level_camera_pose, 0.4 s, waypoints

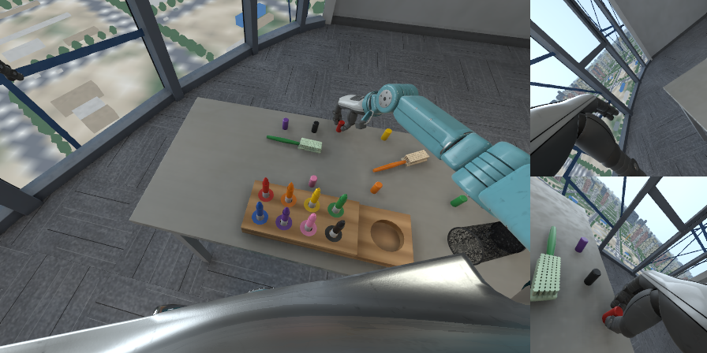R 248 582 542, -2 100 5, -45 -5 89, 15, tips 16 31 124, 21 61 125, 4 62 125. L -493 308 349, 0 99 14, 1 14 -99, 96, tips 15 12 123, 21 -106 124, 4 -106 125. Base. Head -10 60. Camera 616, 0 86 51, 100 0 0
R562646385498600505455495589015t500500500i500500500m500500500 L377577337500599514501514401096t500500500i500500500m500500500 B500500500 E500500

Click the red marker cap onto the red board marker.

R557636378498600505455495589000t500507498i500494498m500496499 L377577337500599513502513401096
